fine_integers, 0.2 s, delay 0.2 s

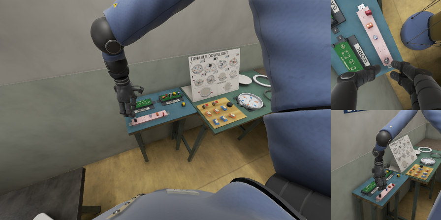R 557 109 109, 0 0 -100, -96 28 0, 23, tips 0 -24 176, 15 22 178, -15 22 178. Camera 134 -13 555, 66 -9 -74, -14 -99 0
55677,10925,10860,18843,-25126,-32,2304,0,-2364,17637,1517,2190,17790,-1517,2190,17790

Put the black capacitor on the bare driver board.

55261,11309,9027,19493,-24621,-52,2372,0,-2429,17620,1517,2242,17804,-1517,2242,17804
